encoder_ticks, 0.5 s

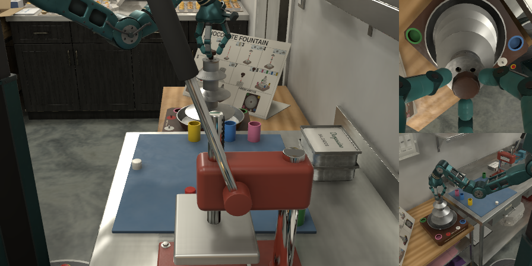R joints -58 50 79 -11 -90 -167, 403 478 1084, 0 0 -100, -76 -65 0, 36, tips 0 -27 152, 23 13 152, -23 13 152. Torso joints 739. Base. Camera 916 -831 1458, -35 83 -43, 92 39 0
1387,2613,2946,1921,1025,153,36,0,-27,152,23,13,152,-23,13,152,739,0,0,2048

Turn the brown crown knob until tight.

1394,2613,2946,1953,1027,115,31,0,-22,152,20,11,152,-19,11,152,739,0,0,2048
